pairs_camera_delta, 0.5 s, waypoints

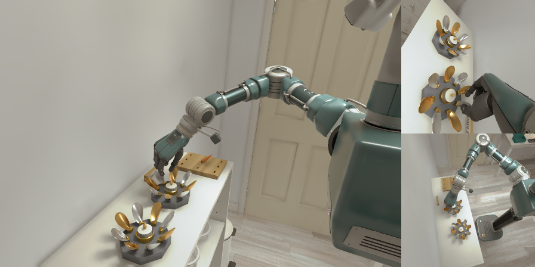R -109 120 782, -20 78 60, -74 28 -61, 8, tips 15 31 124, 16 64 126, 6 44 75, -10 40 66, -22 39 60. Camera 490, 6 -93 -36

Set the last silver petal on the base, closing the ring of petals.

position x=+3 y=-10 z=-5 rotation rx=-0.4 ry=+0.3 rz=-0.2 grip=+2 thumb thumb_x=+0 thumb_y=-3 thumb_z=+0 index index_x=-1 index_y=+2 index_z=+0 middle middle_x=+0 middle_y=-1 middle_z=-1 ring ring_x=+0 ring_y=+0 ring_z=+0 little little_x=+0 little_y=+0 little_z=+0
